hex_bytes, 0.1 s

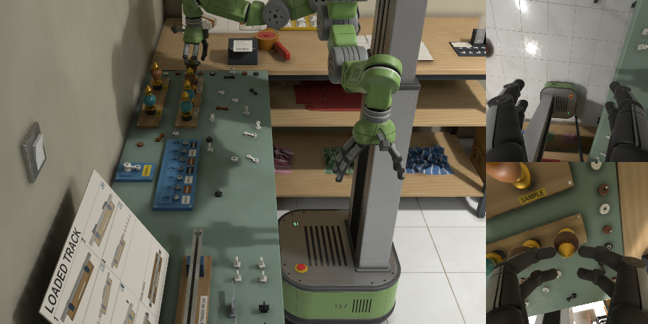R -180 917 2041, 0 100 1, 29 -1 96, 29, tips 18 -22 131, 18 23 131, -18 23 131, -18 -23 130. L 296 807 1163, 0 100 0, -100 0 -7, 126, tips 18 74 147, 18 -74 147, -18 -74 147, -18 74 147. Base. Camera 1016, 0 56 83, 100 1 0

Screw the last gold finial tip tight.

7F880B800800800800C46800800800800800800800800800800800800800800800800800800000800800800800800800800800800800800800800800800
